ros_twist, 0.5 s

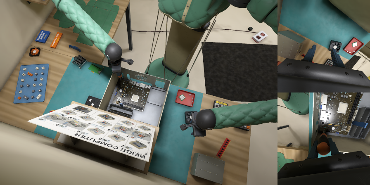R 576 -116 184, -1 0 -100, 75 66 0, 32. L 607 423 203, 0 0 -100, -80 -60 0, 50. Base. Camera 901 297 1138, -28 -23 -93, -60 80 -1

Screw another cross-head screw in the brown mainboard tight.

right_twist: {linear: {x: 0.003, y: 0.006, z: -0.001}, angular: {x: 0.00, y: 0.01, z: 2.06}}
right_gripper: {position: 0.000}
left_twist: {linear: {x: 0.000, y: 0.000, z: 0.000}, angular: {x: 0.00, y: 0.00, z: 0.00}}
left_gripper: {position: 0.050}
cmd_vel: {linear: {x: 0.000, y: 0.000}, angular: {z: 0.000}}
